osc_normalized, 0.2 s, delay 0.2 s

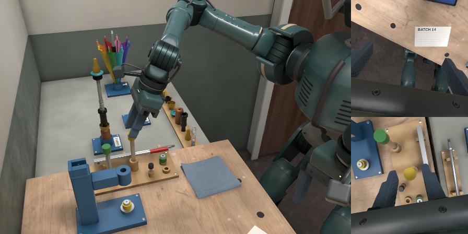R 556 -255 956, 41 -11 -90, -27 -96 0, 38. L 443 224 1030, 0 0 -100, 0 -100 0, 110. Base. Camera 824 343 1440, -46 -68 -57, -83 55 1

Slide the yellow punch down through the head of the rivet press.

[0.005, 0.004, -0.007, 0.004, -0.001, 0.005, 0.31, 0.000, 0.000, 0.000, 0.000, 0.000, 0.000, -1.00, 0.000, 0.000, 0.000]
